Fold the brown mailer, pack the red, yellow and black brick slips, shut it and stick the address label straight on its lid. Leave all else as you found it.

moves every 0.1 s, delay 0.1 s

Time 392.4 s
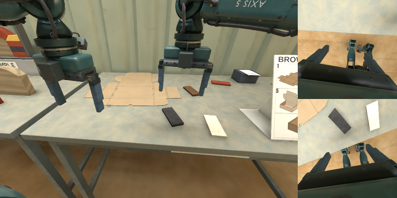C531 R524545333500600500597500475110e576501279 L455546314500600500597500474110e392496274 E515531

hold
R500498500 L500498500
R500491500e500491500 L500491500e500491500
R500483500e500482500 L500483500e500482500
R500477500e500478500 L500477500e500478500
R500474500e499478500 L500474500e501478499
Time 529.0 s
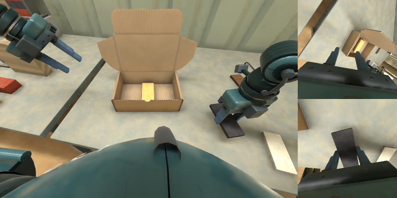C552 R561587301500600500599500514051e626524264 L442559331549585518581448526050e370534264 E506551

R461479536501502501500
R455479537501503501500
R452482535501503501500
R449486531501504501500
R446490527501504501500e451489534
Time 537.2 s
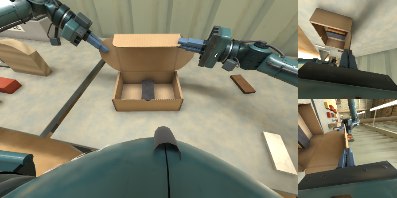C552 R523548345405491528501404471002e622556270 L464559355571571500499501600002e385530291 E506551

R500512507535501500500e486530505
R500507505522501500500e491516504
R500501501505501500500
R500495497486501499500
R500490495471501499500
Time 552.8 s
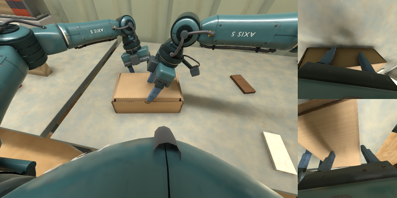C552 R501581323462592494499494400080e591526299 L497594355530593478595469500070e424537317 E506551

R500504497494500500500
hold
hold
R505490498498500499500 L500491509
R510476497 L500479516
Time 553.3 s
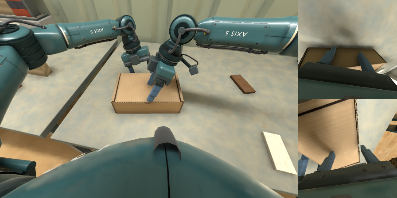C552 R501581323462592489500488401080e591526299 L497594356530593478595469500070e425536317 E506551

R513469499 L501462513
R514471499 L499452506501500500500e505473499
R510482500 L487457502505500501500e488474494
L474471499510499502500e469482489
L459486497515499502500e451487481
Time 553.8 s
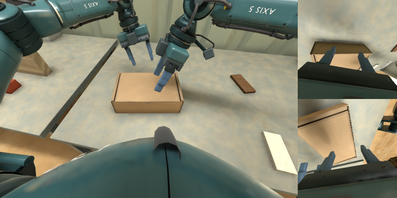C552 R507569323463592488499487401080e595521296 L493573360529594483595470499070e421525315 E506551

L448497496519499503500
L443501496521499504500
L443500496522499504500
L444501495521499505500
L443501494521498506500
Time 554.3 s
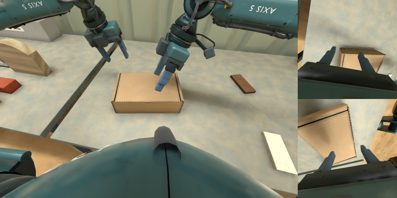C552 R507569323463592487499486401080e595521296 L464571358523595521597478491070e390524296 E506551

L443500495521498506500
L443499495521499506500
L443499495521499506500
L445499494520498506500
L454499495516498506500
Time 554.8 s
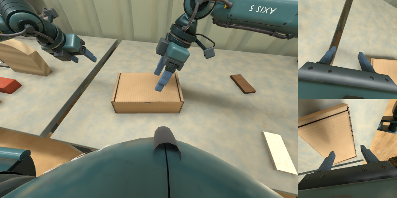C552 R507569323463592487499486401080e595521296 L432571356513580559599493488070e371534267 E506551

L466499496512498505500
R500500500 L482500498
hold
L499500501500500500500
L500500500
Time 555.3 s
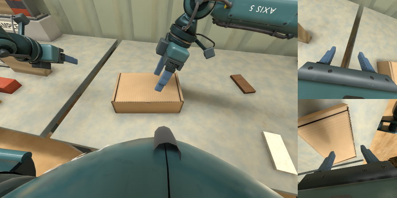C552 R507569322463592487499486401080e595521296 L420570355508571570599500489070e368537258 E506551

hold
B498497495
B496492488
B492487479
B489482471
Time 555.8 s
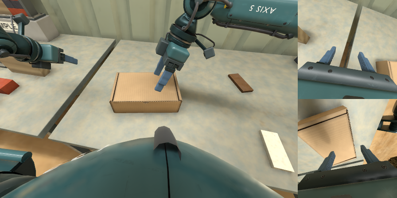C552 R507569322463592487499486401080e597521294 L420570355508571570599500489070e369537258 E506551

B486478463
B484474457
B481471452
B480468448
B479467446
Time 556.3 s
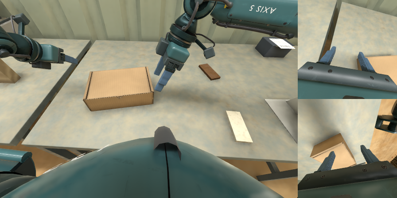C552 R507569322463592487499486401080e598521293 L420570355508571570599500489070e371537259 E506551

B478466444
B477466443
B478467445
B480468447
B481470451
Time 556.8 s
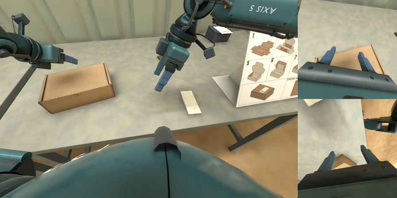C552 R507569323463592488499486401080e598521293 L420570355508571570599500489070e370537259 E506551

B483473456
B486477463
B489482469
B491487477
B494491485
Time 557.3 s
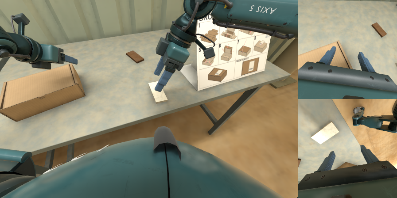C552 R507569322463592488499486401080e596521295 L420570355508571570599500489070e369537258 E506551

B498496494
B504499493
B512498483
B521495468
B529493455
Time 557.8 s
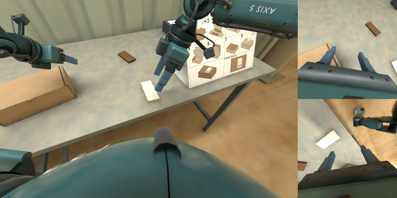C551 R507569323463592488499487401080e597521296 L420570355508571570599500489070e370537262 E506551

B535492445
B541490437
B544489431
L501500501 B546488428
B546488428
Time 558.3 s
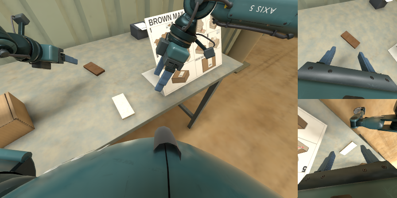C552 R507569322463592488499486401080e598521296 L420570355508571570599500489070e370537264 E506551

B545489430
B541490435
B536491443
B530493453
B523495464
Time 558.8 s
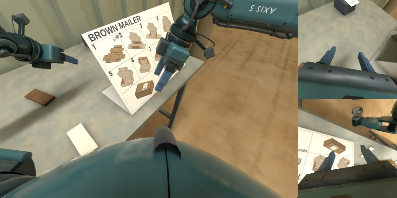C552 R507569322463592487499486401080e596521296 L420570355508571570599500489070e369537261 E506551

B515497477
B506499490
hold
hold
hold
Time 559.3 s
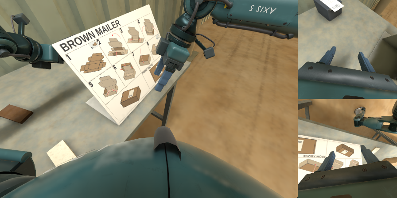C552 R507569323463592487499486401080e595521296 L420570355508571570599500489070e368537258 E506551

hold
hold
hold
L496502511501491494476
L492504523503481486500
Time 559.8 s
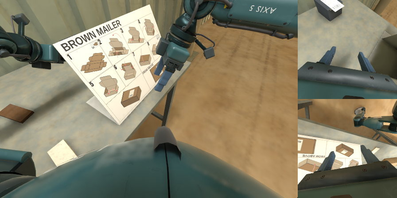C552 R507569323463592488499486401080e595521296 L419570357506570571600496495068e368537259 E506551

L489505534505472479500
L488505541506465474500
L489504543508463472500
L490504542509463471500
L491503542510464470500
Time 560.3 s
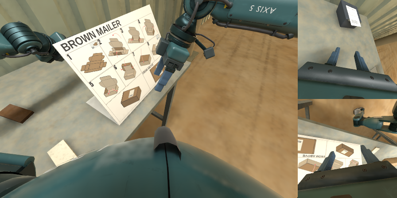C552 R507569322463592488499486401080e595521296 L414573378491562578571449549046e374536275 E506551

L492502542511464470500
L494503542511464471500e523503537
L495503542512464471500
L495503543515464471500
L496504541516466472500
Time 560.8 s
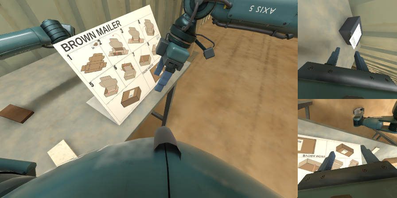C552 R507569322463592488499486401080e595521296 L410575402471556578491418556046e387540295 E506551

L497504534514472477500
L498503525511479484500
L499501514506488491500
hold
hold
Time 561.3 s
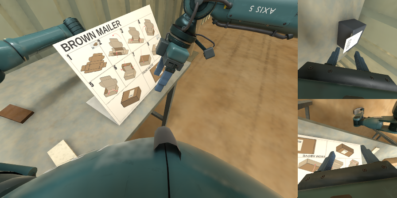C552 R507569322463592488499486401080e595521296 L410577414460554574453418534046e399544305 E506551

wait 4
L499499500
hold
hold
hold
L498504505
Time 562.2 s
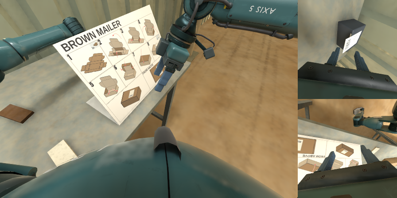C552 R507569322463592487499486401080e595521296 L409576414460553575453418534046e399543305 E506551

L495507510
L494511516500501500500
L492513518
L493512516
L494508513500501500460
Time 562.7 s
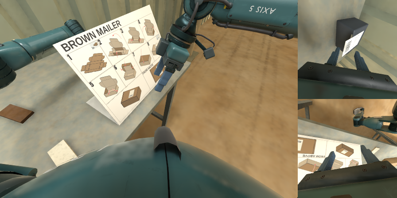C552 R507569322463592488499486401080e595521296 L406582421461554575453418534046e405546309 E506551

L497504507500501500460
L499501501501500500460
hold
L500500500
hold
